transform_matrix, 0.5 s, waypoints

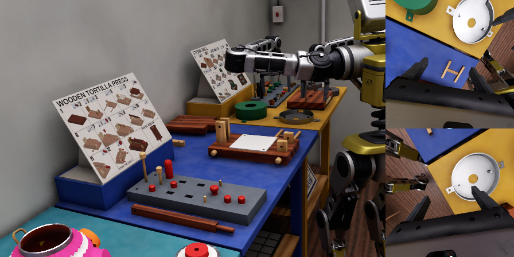R 362 84 123, -9 12 -99, 79 61 0, 100. L 336 274 189, 7 -9 -99, -45 -89 5, 100. Base. Camera -1335 908 643, 94 -14 -33, -17 -98 -9
right matrix: -0.603 0.793 -0.089 0.362 0.784 0.610 0.117 0.084 0.147 0.001 -0.989 0.123; gripper: 0.100
left matrix: 0.889 -0.453 0.066 0.336 -0.447 -0.890 -0.089 0.274 0.099 0.050 -0.994 0.189; gripper: 0.100
base: 0.000 0.000 0.000

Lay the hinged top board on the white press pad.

right matrix: -0.603 0.793 -0.089 0.362 0.784 0.609 0.119 0.084 0.148 0.002 -0.989 0.123
left matrix: 0.889 -0.453 0.065 0.336 -0.447 -0.890 -0.088 0.273 0.098 0.049 -0.994 0.189
base: 0.000 0.000 0.101
